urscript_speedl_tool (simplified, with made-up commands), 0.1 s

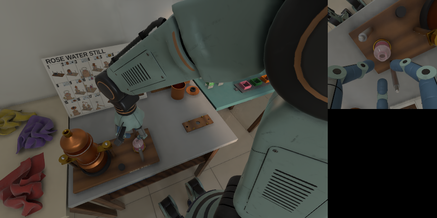R -109 476 269, 0 100 2, -78 -1 63, 31, tips 0 -23 147, 20 12 147, -20 12 147. Base. Camera 627, 0 78 63, 100 0 0

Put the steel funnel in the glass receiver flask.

speedl(in_tool([-0.003, 0.000, -0.067, 0.00, 0.00, 0.00]), a=5)
rq_move(199)
set_thumb([0.000, 0.000, 0.000])
set_index([0.000, 0.000, 0.000])
set_middle([0.000, 0.000, 0.000])
set_base([0.000, 0.000, 0.00])
